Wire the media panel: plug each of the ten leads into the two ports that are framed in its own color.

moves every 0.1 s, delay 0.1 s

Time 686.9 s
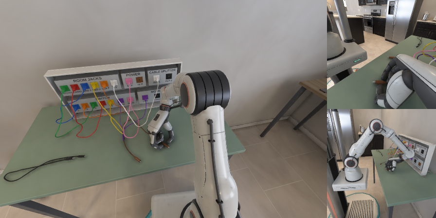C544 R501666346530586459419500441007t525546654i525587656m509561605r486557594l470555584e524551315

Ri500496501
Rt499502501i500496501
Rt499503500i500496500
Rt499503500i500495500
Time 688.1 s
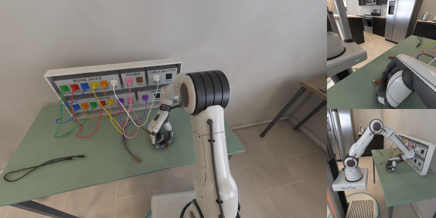C544 R501666346530586459419500441000t526552654i526578655m509562600r486557589l470556580e524551315

Rm500500496r500501496l500501497
R501497499m500500496r499501496l500501497
R501494499
R501490499t502524487i505478486m500500496r499501496l500501497
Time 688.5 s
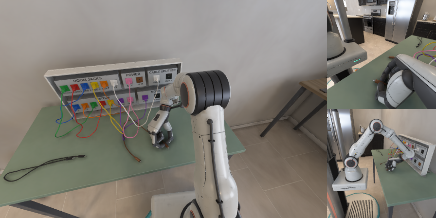C544 R501665346530586459419500441000t526552654i526578656m509562594r486558584l470558576e524550315

R500486499t501520489i504481489m500500496r500501496l500501497
R500481499t501516492i503485492m500501496l500501497
R501478499t500511494i502489494m500501496r500501497l500501497
R501477499m500502498r500502498
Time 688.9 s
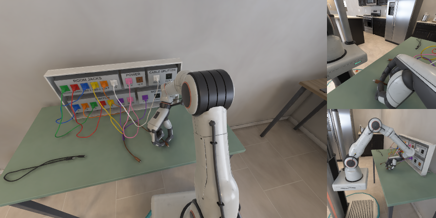C544 R501658346530586459419500441000t526552654i526578656m509562590r486558580l469559573e525548311

R500476499t501514493i503487493
R501480499t501517491i503484491r499502500l500500501
R501485499t502519489i504482489
R501492500t502522488i504479487
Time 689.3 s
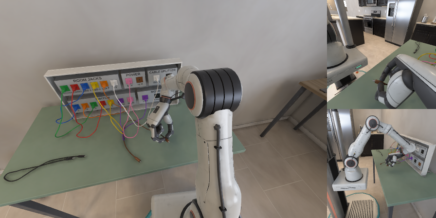C544 R501649346530586459419500441000t525552654i526578656m509564588r486560579l468560572e526545307

Rt502518490i504483490r500501499l501500500
Rt501514493i503487493m500501499r500502498l501501499
Rt501511494i502489494r500501499l501500499
R502499499
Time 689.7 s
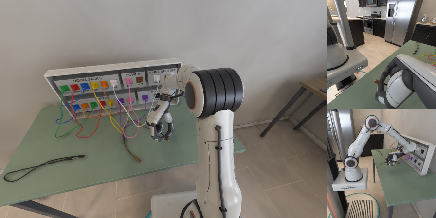C544 R501648346530586459419500441000t525552654i526578656m509564588r486562578l468560571e526545308

R512500500500502500500m500500501l501499501
R523500501500504500500
R529500502500506501500
R529500502501506501500
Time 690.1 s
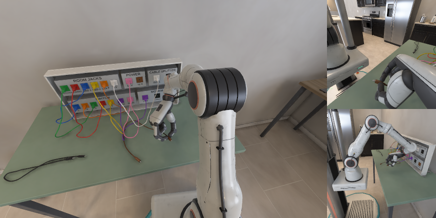C544 R508648347528586457417500445000t525552654i526578656m509565588r486562578l469560572e530545307

R528500502501506500500
R527500502500506500500t501513493i502488493m500499501r500500501
R528500502500506500500
R528500503501505499500t501511494i502489494
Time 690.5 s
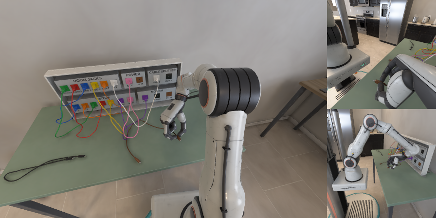C544 R520649348522587455412499453000t525552654i526578656m509564589r486561579l469560572e535544307

R528499503501505499500
R528498504500506499500
R528498504500506500500
R527498505500506500500t501513493i502488493
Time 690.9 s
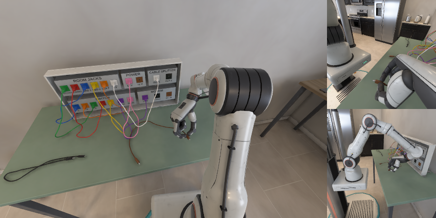C544 R530649350519587454408500460000t525552654i526578656m509564589r486561579l469560572e539544307

R527498505500506499500t501511494i502489494
R527498505500506499500t501513493i502488493
R527497505500506499500
R527497505500506500500t501511494i502489494
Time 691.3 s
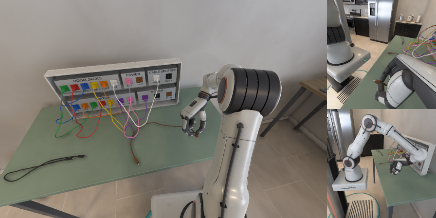C544 R543648353514587452404499471000t525552654i526578656m509564589r486561579l469560572e546546308

R526498505500506500500t501513493i502488493
R526498505500506499500
R524498504500506499500t501511494i502489494
R520498503500505499500
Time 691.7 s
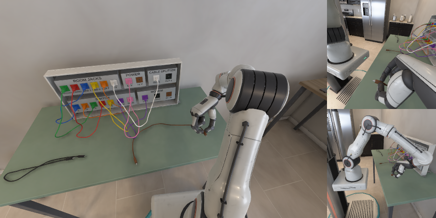C544 R554647355509587451402499481000t525552654i526578656m509564589r486561579l469560572e552548310

R511498501
R503499500
hold
hold
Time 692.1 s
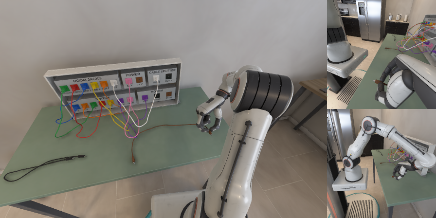C544 R558647356508587451401500484000t525552654i526578656m509564589r486561579l469560572e553549310

R500499499
hold
R499499499
hold
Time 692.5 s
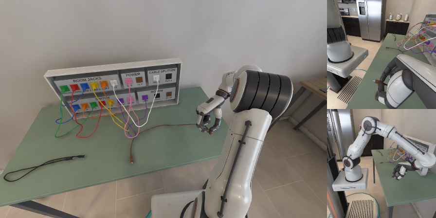C544 R559647356508587451401500484000t525552654i526578656m509564589r486561579l469560572e553549310

hold
hold
hold
R507497501500505500500
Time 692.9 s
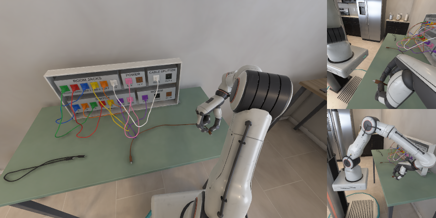C544 R558647356508587451401500484000t525552654i526578656m509564589r486561579l469560572e553549310

R514494502500509500500
R518493502501510500500
R517493503501510500500
R517493503500510500500t502512494
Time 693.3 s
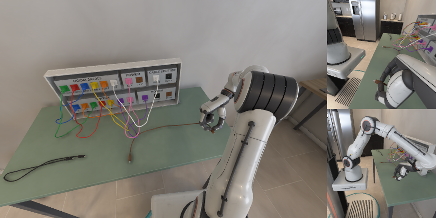C544 R564645357502587451400500496000t525552654i526578656m509564589r486561580l469560572e558549309

R516493502500509500500
R516493502500509500500
R516492502500510500500
R516492503500510500500
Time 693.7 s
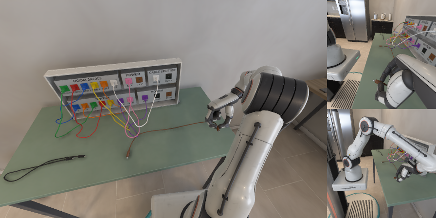C544 R571642359494587450401499511000t525552654i526578656m509564589r486561580l469560572e562550308

R516491503500510499500
R515490502500510499500t501513493i502488493
R514489502501510500500
R513488502501509500500
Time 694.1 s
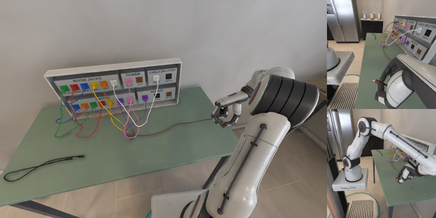C544 R576638360488587451403500524000t525552654i526578656m509564589r486561579l469560572e565550306

R513487502500509499500t501512494i502490495
R513486502500510499500
R512486502500510500500
R512486502500510500500
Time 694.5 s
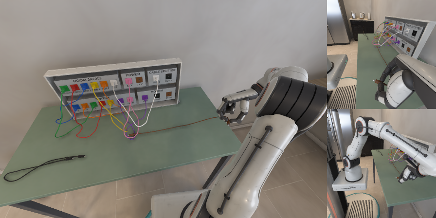C544 R582633362481587454408500539000t525552654i526578656m509564589r486561580l469560572e567549304

R512485502500510500500
R512485502500510500500
R512485502501509500500
R511485502501509499500
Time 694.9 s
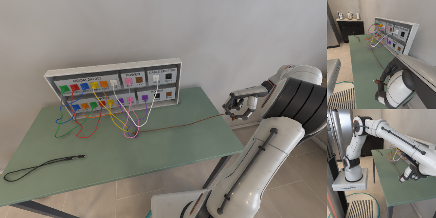C544 R588626364473587458416499554000t525552654i526578656m509564589r486561580l469560572e570549300

R510486502500509499500
R510486502500509500500
R509488501500508500500
R505493500
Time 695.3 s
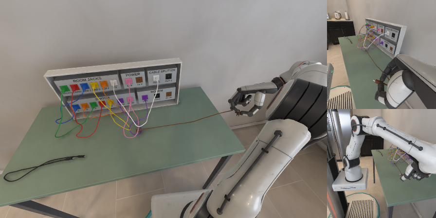C544 R592620365467587462424500565000t525552654i526578656m509564589r486561579l469560572e571548298

hold
hold
R499499499
hold
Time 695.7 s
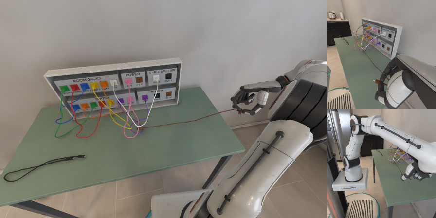C544 R593619365467587463425500566000t525552654i526578656m509564589r486561580l469560572e571548298

hold
hold
R503490501500504500500
R507482502500508500500
R509478501500510500500t502513493i502488494
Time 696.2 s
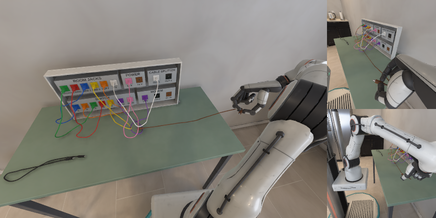C544 R594617366465587464428500569000t525552654i526578656m509564589r486561580l469560572e571547296

R509479501500510500500t502512494i502490495
R509478502500509500500
R508477502500509500500
R506477502500509499500
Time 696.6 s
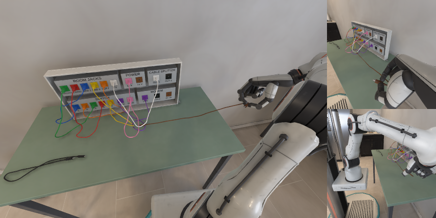C544 R598607367460586469439500579000t526552654i526578657m509564589r486561580l469560572e571546294

R505475501500509499500
R503474501500508500500
R502473501501508500500
R499472501501507500500
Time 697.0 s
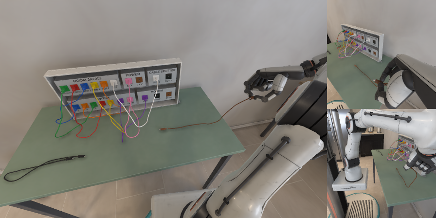C544 R600597369457586474450500586000t526552654i526578657m509564589r486561580l469560572e570544291

R498473501500506500500
R497473501500506500500t501514492i502487492
R497474500500506500500t501513493i502488493
R496473500500506500500t501512494i502490495
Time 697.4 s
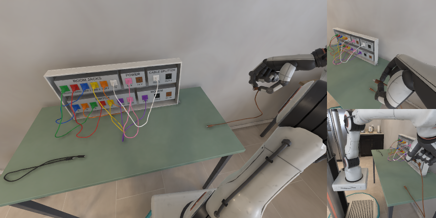C544 R599585370454587479458500591000t526552654i526578656m509564589r486561580l469560572e567542288

R496474501500505500500t501513493i502488494
R496476501500505500500t502516491i503486492
R497481500500504500500t501512494i502489494m500501499r499500499
R498489500
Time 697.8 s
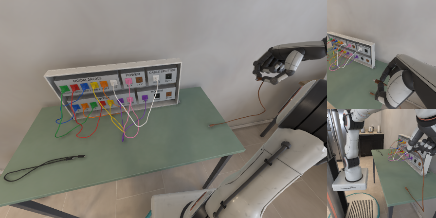C544 R598574370453587483466500594000t526552654i526578656m509564589r486561579l469560572e566541287

R499496499i502490495
hold
hold
hold
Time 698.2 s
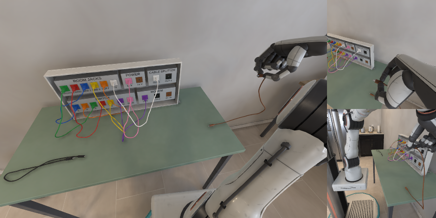C544 R598573370453587483467500594000t526552654i527578657m509565588r485561579l469559572e566541287

hold
R499500500
hold
hold
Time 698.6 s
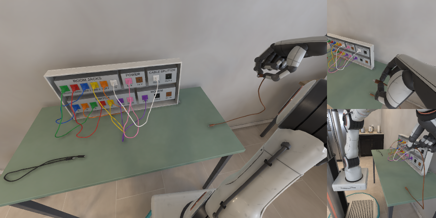C544 R598573371453587483467500594000t526552654i527578657m509565588r485561579l469559572e566541287

hold
R489506504500505499500
R479513510499509498500
R471517513498512497500t502513493i502488493m500499501
R469521515498514497500t502516492i502486492
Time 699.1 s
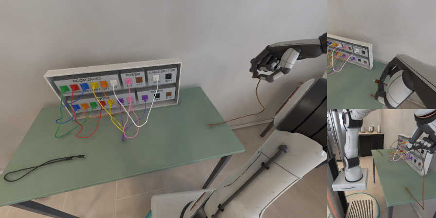C544 R592577374453587486475502597000t526552654i527578657m509565588r485561579l469559572e558537282

R467522516498515497500t503519490i503483490
R468522516499515496500t503521488i504481488
R468521515499515496500t504524486i505479486
R469520514499515497500t504526484i505477485
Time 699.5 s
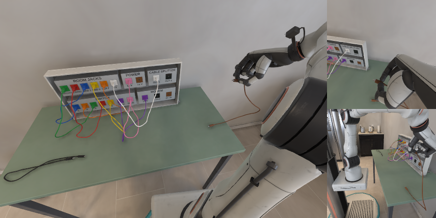C544 R579587381454588492496507600000t526552654i526578656m509564589r485561579l469559572e546533274

R470520513499516498500
R472520511500516498500
R474519509500515498500
R475518508500515498500
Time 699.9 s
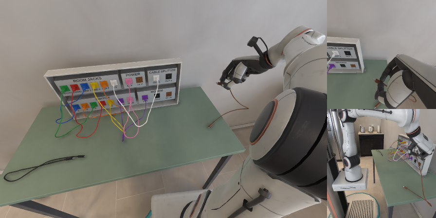C544 R567596387455589500518509598000t526552654i526578656m509564589r485561579l469559572e538532265

R476517507500516498500
R477517506501516499500
R478517505501515499500
R478517505500515499500
